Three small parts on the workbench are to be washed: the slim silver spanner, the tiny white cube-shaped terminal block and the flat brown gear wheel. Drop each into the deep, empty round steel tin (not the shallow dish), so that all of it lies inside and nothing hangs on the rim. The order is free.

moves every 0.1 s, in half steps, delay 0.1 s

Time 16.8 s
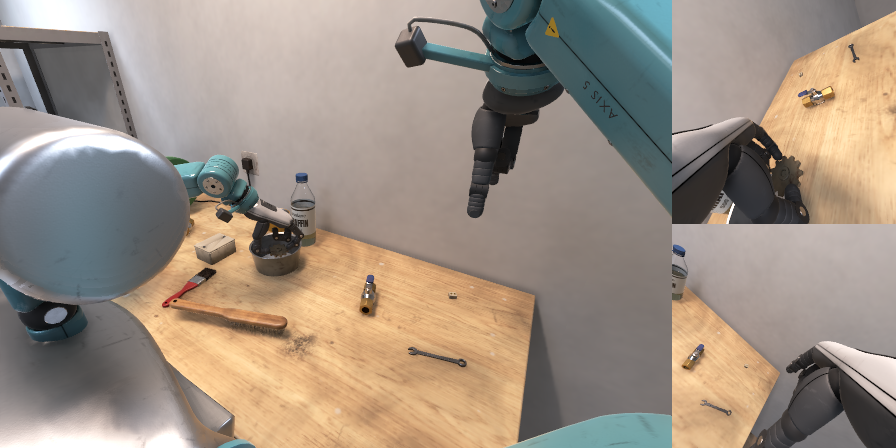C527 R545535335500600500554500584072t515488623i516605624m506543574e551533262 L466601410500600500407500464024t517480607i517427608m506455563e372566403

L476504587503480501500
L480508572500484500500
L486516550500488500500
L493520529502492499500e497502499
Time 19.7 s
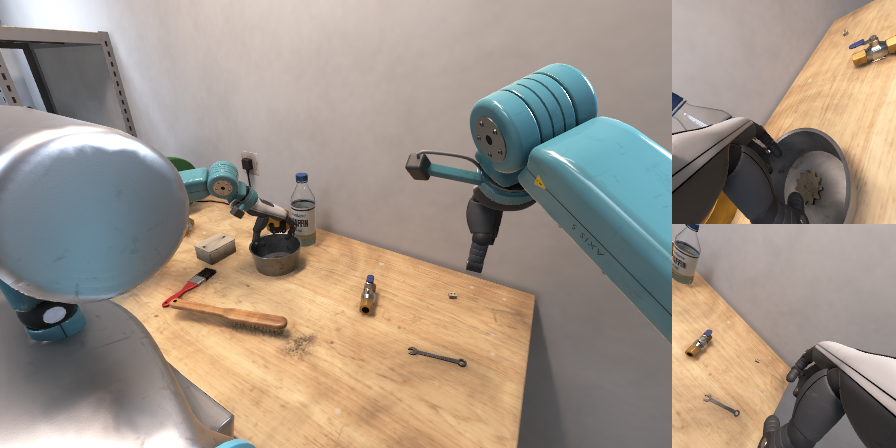C527 R549563340500600500547500588030t516515609i516577609m506543574e559548257 L460609433500600500415500447035t515487611i516419613m506456568e369570402

R514586513500490500500t502512500i501493500 L456442507
R512588514500490500500i500495500 L428456514
R510588515502490499500t501505500i501496500 L409472517
R509588513502490499500t499496499i500496499 L403484518
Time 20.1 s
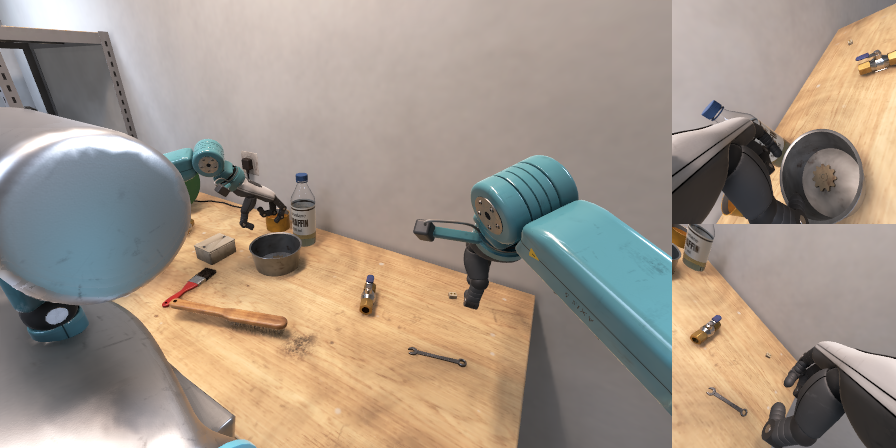C527 R552582343500600499540501592013t517527607i517567608m506543574e561556253 L451597435500600501416501447036t515488612i515418613m506456574e363566400

R510588510500492500500t500502497i502489496m500500497 L403490518
R509586509500492500500t499500500i500499500m500501500 L405492517
R506580506500492500500t501502500m500500501 L415492516
R504572503500494500500t500502500i500500501m500500501e502516495 L428494514
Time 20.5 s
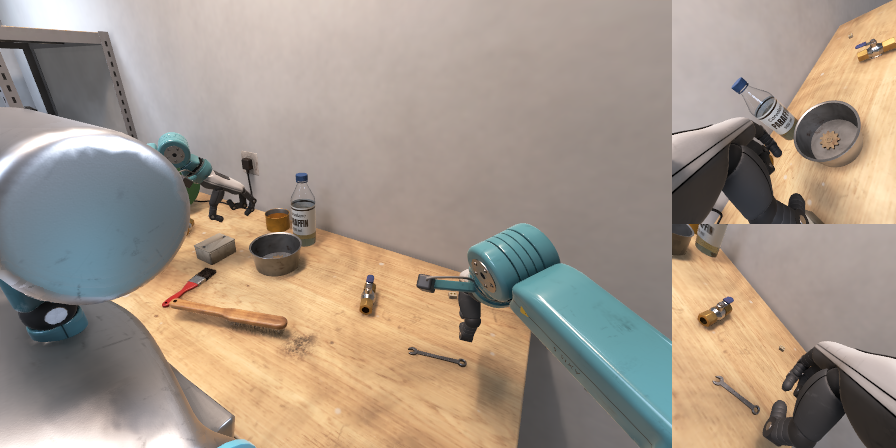C527 R554601345500600500534500594007t517529605i519559606m506544573e562563252 L430594439501600500415501447036t515488612i515418613m506456574e349568394

R503556501t500501501i499502501 L445496511
R501540502501498502500 L459496508
R500522500 L478498505
Ri500501500
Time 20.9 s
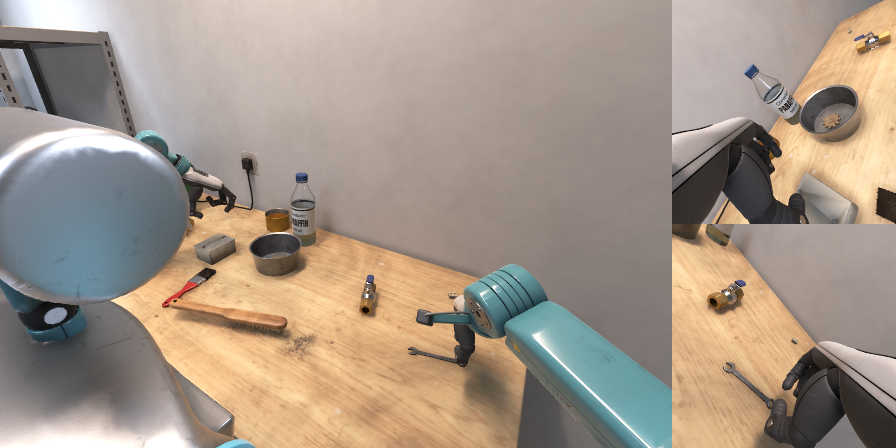C527 R555613346500600500531500595008t517530607i518563608m506544574e562566251 L417593441500600500415501447036t515488612i515418613m506456574e342569390

R500500500 L500500500
hold
R497502504
R491512514
R484524525
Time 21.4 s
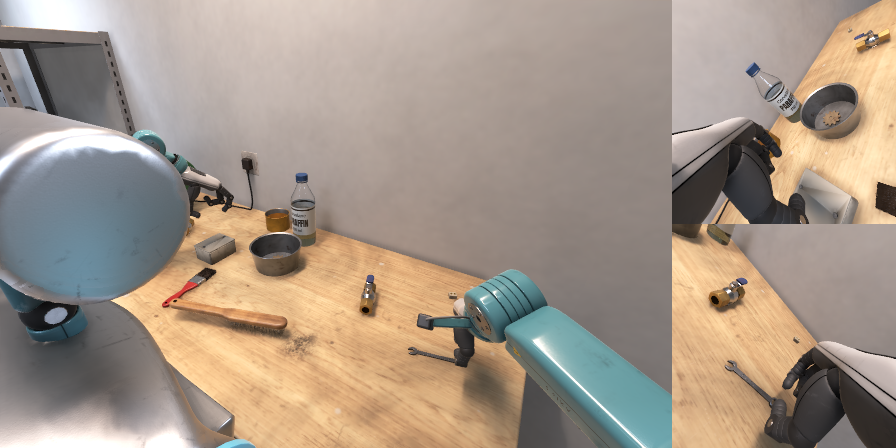C527 R554615347499600500531500595008t517530607i518564608m506544574e562566252 L417592441500600500415500447036t515488612i515418613m506456574e342569389

R481532528501500497500
R484534525
R488534516
R493532508
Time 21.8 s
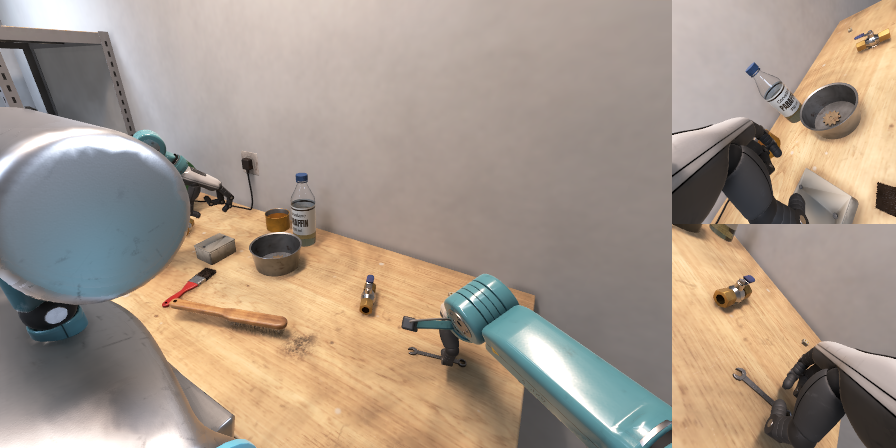C527 R551621351501600500530500595008t517530607i518564608m506544574e563567258 L417593441500600500415500447036t515488612i515418613m506456574e342569389

R497528504
R501524502
R500518500
R500512500
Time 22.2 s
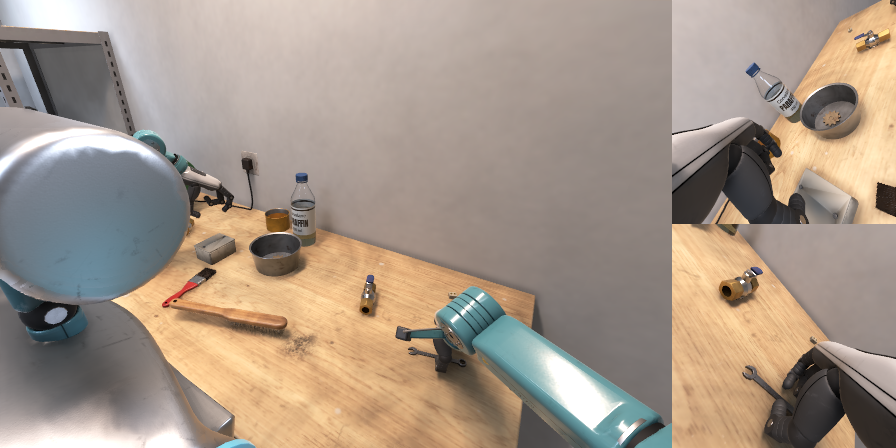C527 R550627353501600500530500595008t517530607i518564608m506544574e563569260 L417592441500600500415500447036t515488612i515418613m506456574e342569389

R500506500
hold
hold
Rt500505500i500496501
R500502500
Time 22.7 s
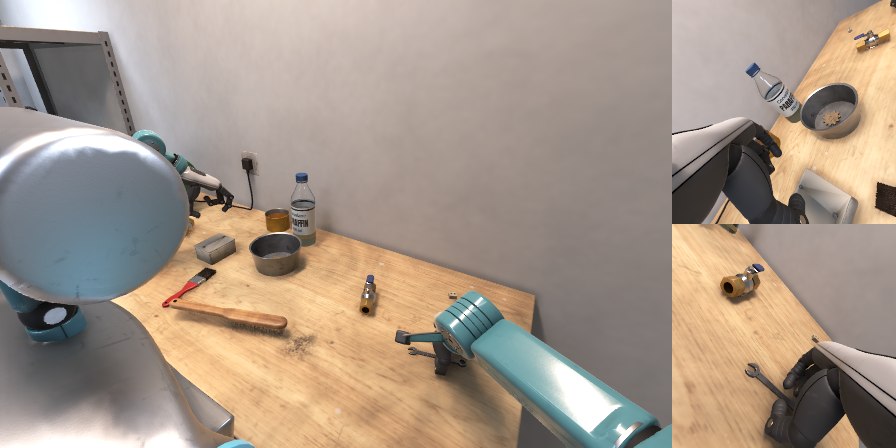C527 R550628353501600500530499595007t517531606i518563607m506544574e563570260 L417592441500600500415500447036t515488612i515418613m506456574e342569389

Ri500495500
Ri501495500m500500501
Rt500501500i500495500
R501500497t500501500i500495500
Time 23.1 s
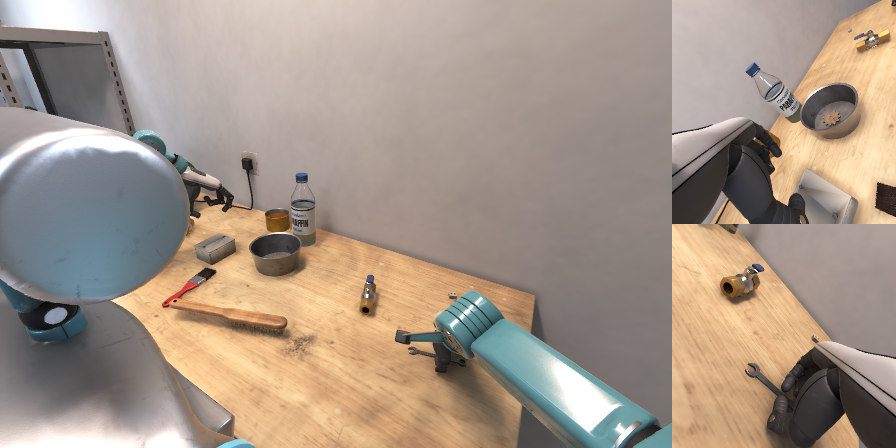C527 R550628353501600500530499595000t517535606i518558608m506543574e563570260 L417593441500600500415500447036t515488612i515418613m506456574e342569389

Rt500502500i500495500
R500502500t500498500i500499500
Rt501501499i501499499m500500499
Rt501502498i501498498m500500497 L500500500
hold
Rt500503499i500497499m500500497
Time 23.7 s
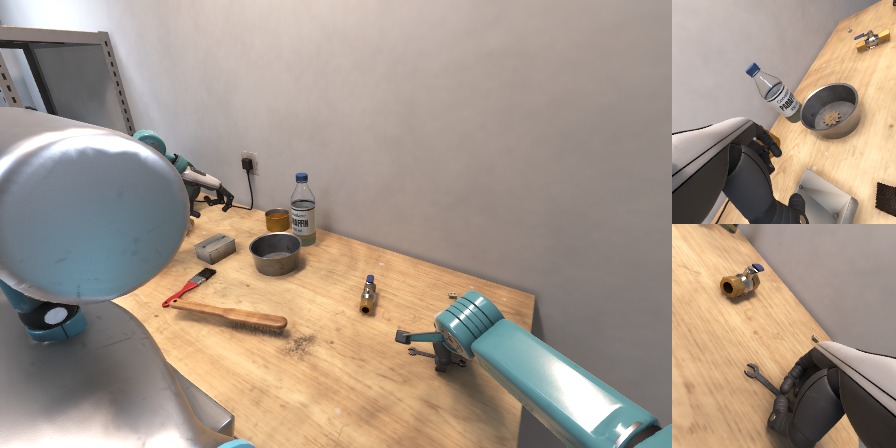C527 R550628353501600500530500595000t518535606i519555607m506543573e563570260 L417592441500600500415500447036t515488612i515418613m506456574e342569389

Rm500500497
Rm500500497
Rm500500497
R500498500
R502494499
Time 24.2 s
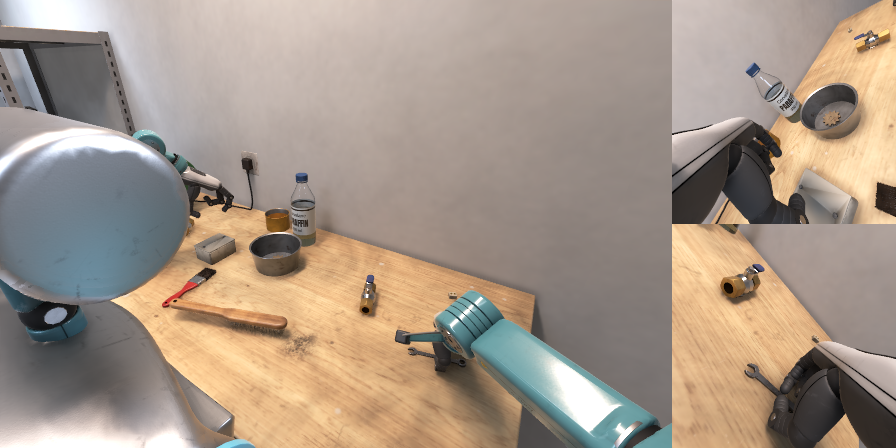C527 R550628353501600500530500595000t517535606i519555607m507543569e563570260 L417592441500600500415500447036t515488612i515418613m506456574e342569389

R502488499
R500482500
R500478500t501504498i501496498m500501498
R500474500i501495497
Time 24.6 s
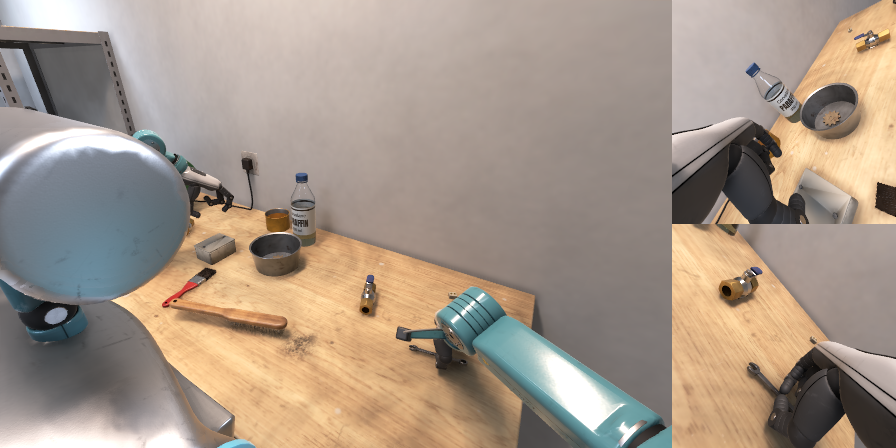C527 R550626353501600500530500595000t518536606i519555608m507543568e563569259 L417592441500600500415500447036t515488612i515418613m506456574e342569389

R500466500t500505498m500500497
R500462500t500504499m500500497
R498458501500498500500m500501498
R497454504i501494497m500501498
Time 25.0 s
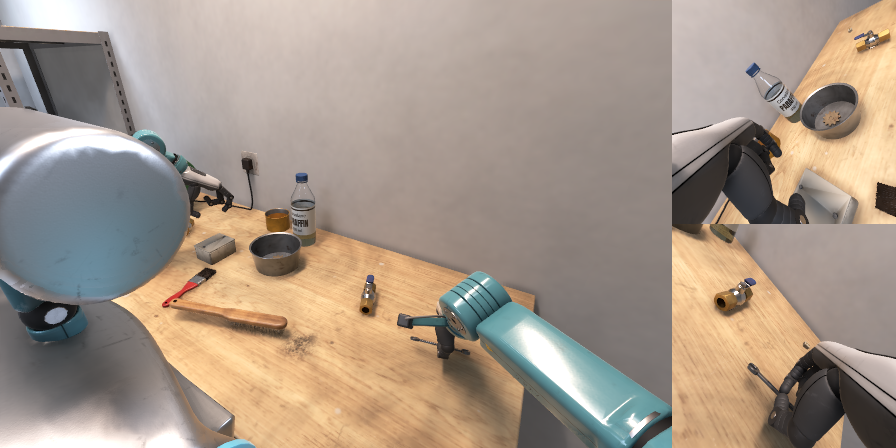C527 R550619353501600500530500595000t518537605i519555608m507544564e563567259 L417592441500600500415500447036t515488612i515418613m506456574e342569389

R491450509503498501500
R482450517503496501500
R471454527502496499500
R462462536502496499500e496472543
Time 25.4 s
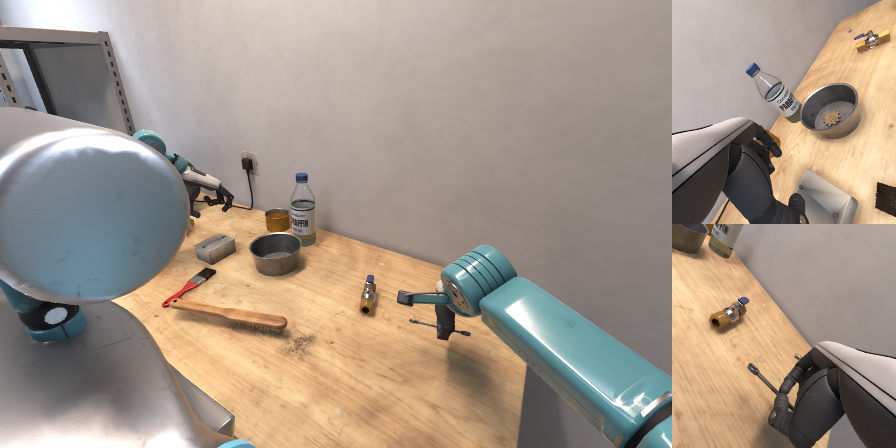C527 R547607355500600502528498596000t518537606i519554609m507545563e563563262 L417592441500600500415500447036t515488612i515418613m506456574e342569389

R453472543504496500500e494474548
R447482549504496500500e492478557
R441490554504494500500
R435496557504494500500
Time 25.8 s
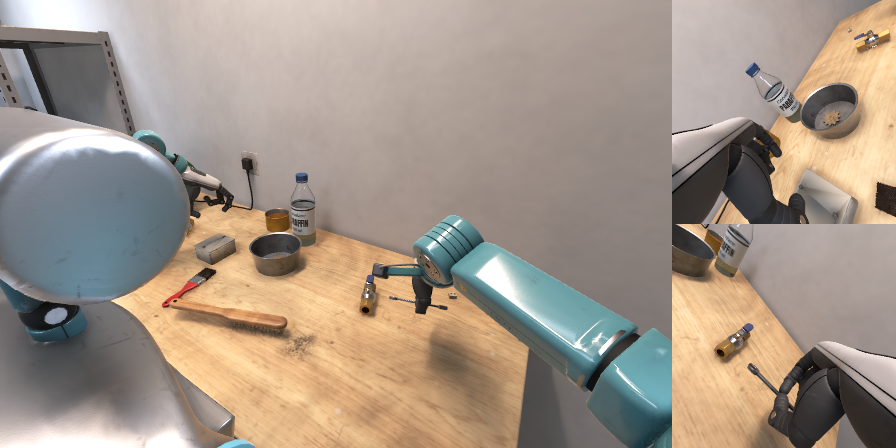C527 R539602364501600504526496597000t518537606i519554609m507545563e562559271 L417592441500600500415500447036t515488612i515418613m506456574e342568389

R431500562504494500500
R428500565506492499500
R425500567506492499500
R423500568506492499500e462490582
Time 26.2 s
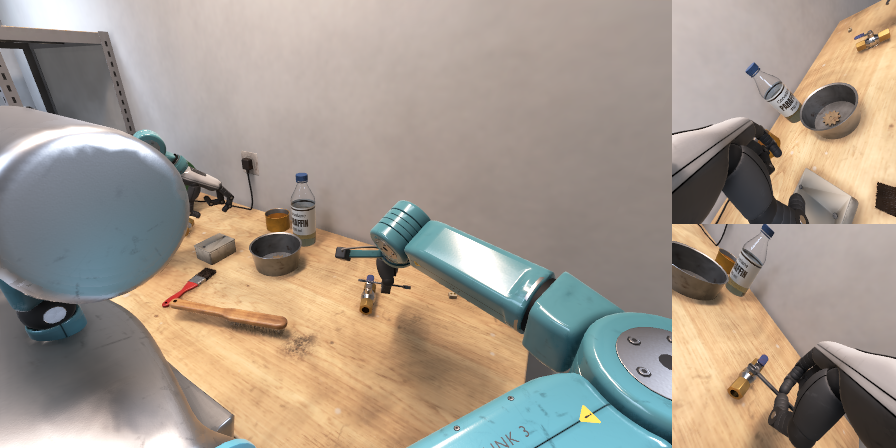C527 R524602377501600507521493598000t518537606i519554609m507545563e558556287 L417593441500600500415500447036t515488612i515418613m506456574e342568389

R422500571507492501500e459492576
R422498571509490500500t500503499i502494495e454496575
R420498572509490500500
R420500572506492499500
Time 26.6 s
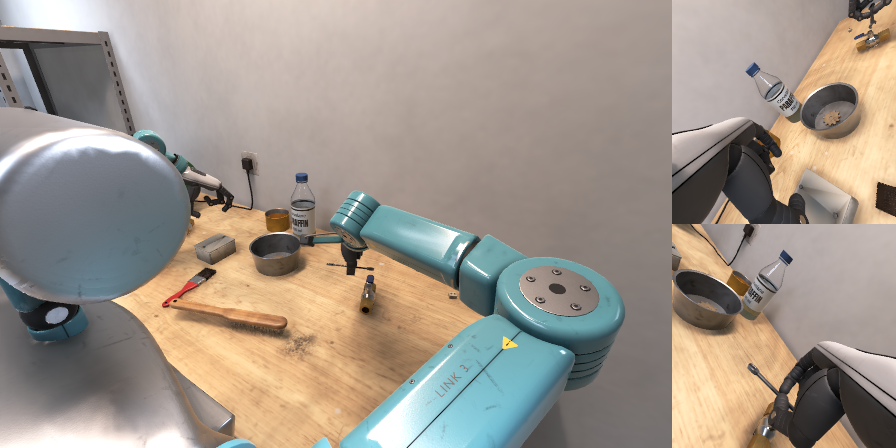C527 R505601395501599512513488598000t518537606i519554609m507545563e546555309 L417592441500600500415500447036t515488612i515418613m506456574e342568389

R420502572506492499500
R422500571506492499500
R422498571507492501500
R420500572507492501500
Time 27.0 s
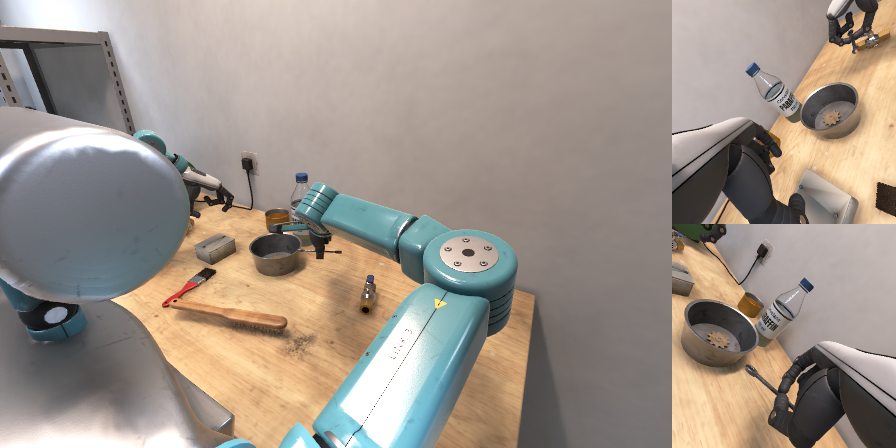C527 R488601411501599516508484598000t518537606i520554608m507545563e531557323 L417592441500600500415500447036t515488612i515418613m506456574e342568389

R420500572506492499500
R423498573506494499500e411530550
R429500567506494499500e410534544
R436508559506496499500t500502500
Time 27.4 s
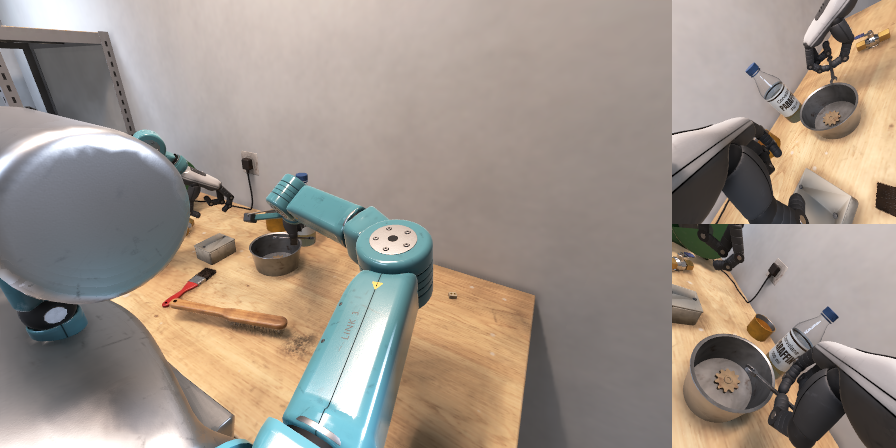C527 R473601424500598519503481598000t518537606i520554608m507545562e517560332 L417592441500600500415500447036t515488612i515418613m506456574e342568389

R450512547
R467520531504498500500
R484518517
hold
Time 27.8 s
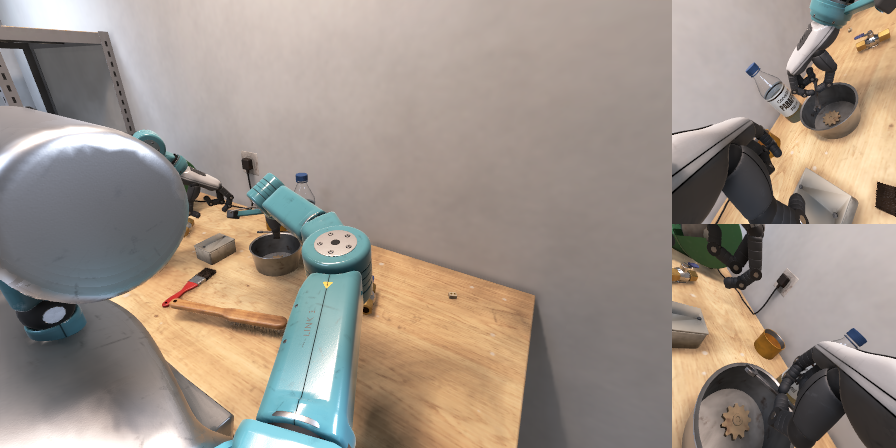C527 R462605435500598522500478598000t518537606i520554608m507545563e500566338 L417592441500600500415500447036t515488612i515418613m506456574e342568389

R501502502
hold
hold
hold
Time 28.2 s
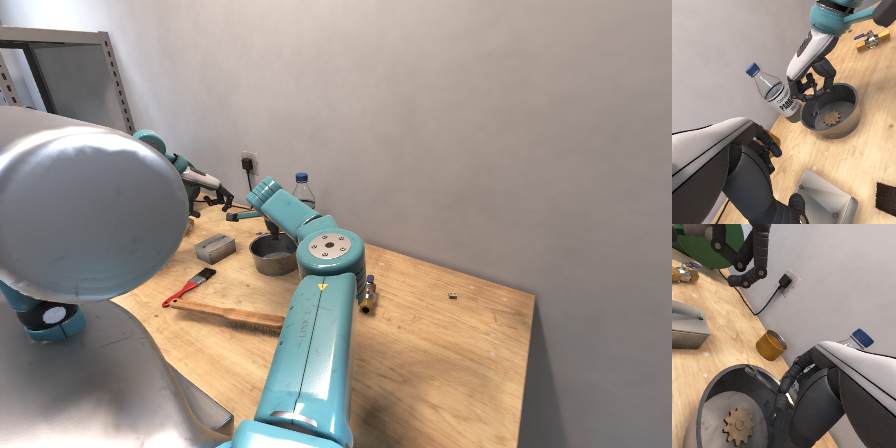C527 R462605436500597523500477597000t518537606i520554608m507545562e500566338 L417592441500600500415500447036t515488612i515418613m506456574e342568389

R500518500
R499534498
R499542498
R500538500500498500500
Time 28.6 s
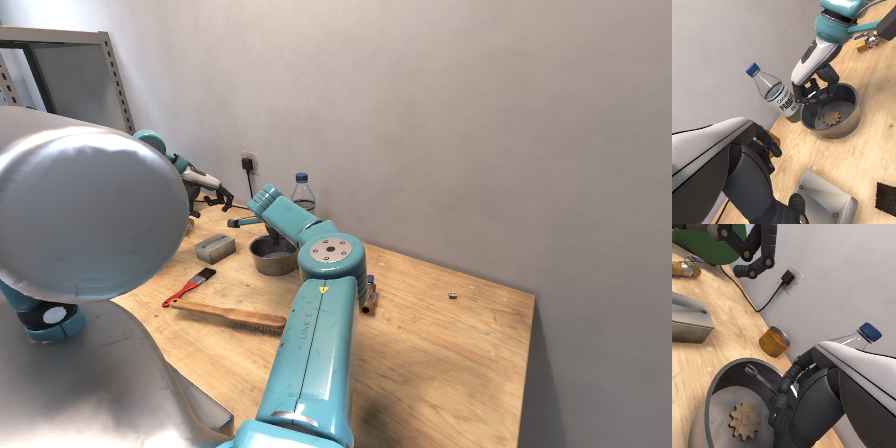C527 R462611435500597523500477597000t518537606i520554608m507545562e500569338 L417593441500600500415500447036t515488612i515418613m506456574e342568389

R499532498
R500524500
hold
R500504500
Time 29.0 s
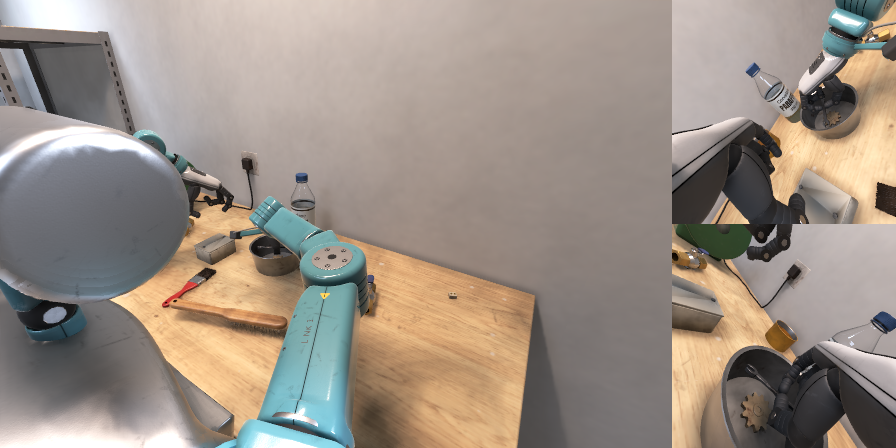C527 R462616435500597522499478597000t518537606i520554608m507545562e501571338 L417592441500600500415500447036t515488612i515418613m506456574e342568389

hold
hold
R500498500i500495497
R500496500t500501500i500498499
Rt500499500i500501500
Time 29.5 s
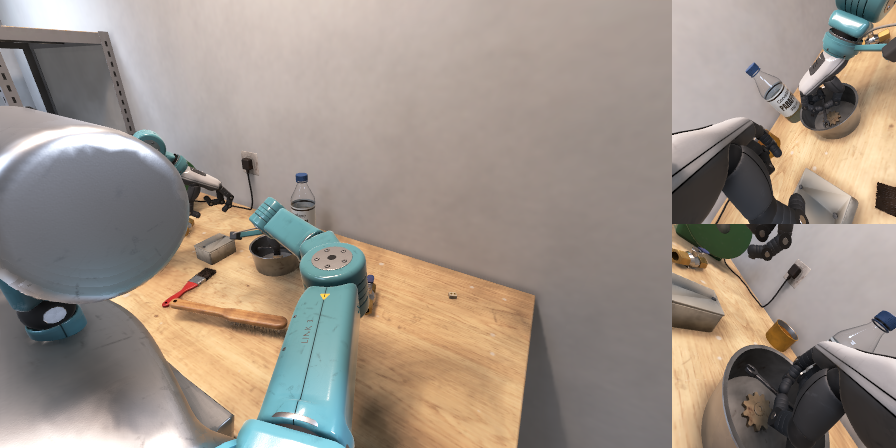C527 R462616435500597522499478597000t518537606i520554608m507545562e500571338 L417592441500600500415500447036t515488612i515418613m506456574e342568389

R500494500t500498500
R500488500t500497500i500502500
R500480500t500496500i500505500m500500501
R500466500t500491501i499511499m500499505
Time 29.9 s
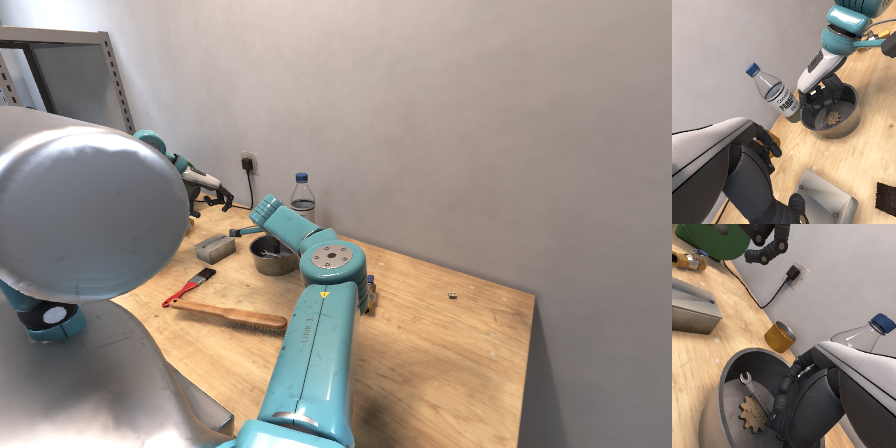C527 R462614435500597522499478597002t518534606i520557609m507545563e500570338 L417592441500600500415500447036t515488612i515418613m506456574e342568389

R507454496500502500500t499491500i498511499m500499506
R529456487500506500500t499495500m500500506
R558466476499512503500i498503500m500500506
R579480469500522504500m500500505
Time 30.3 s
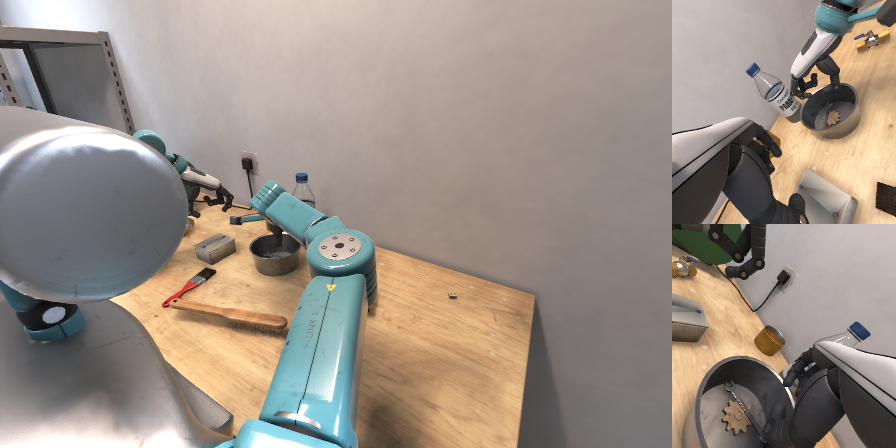C527 R468605433500597522504478597014t517527606i518567608m507544570e507564336 L417592441500600500415500447036t515488612i515418613m506456574e342568389

R588492465501530506500m500499504
R587500463499534507500
R585500464499536507500
R580500467499538507500
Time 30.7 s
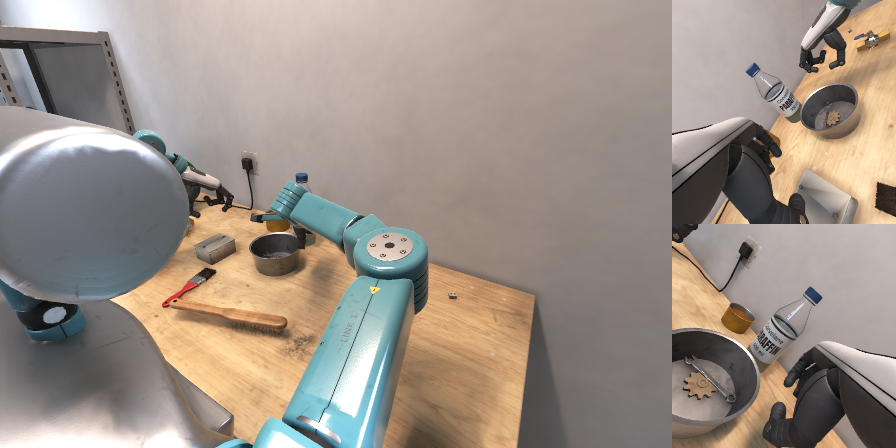C527 R486604425501597523528478593013t517527606i517567608m507543574e522562330 L417592441500600500415500447036t515488612i515418613m506456574e342568389

R574500469499536507500
R571500471499536507500
R571500471499536507500
R568500470499536507500
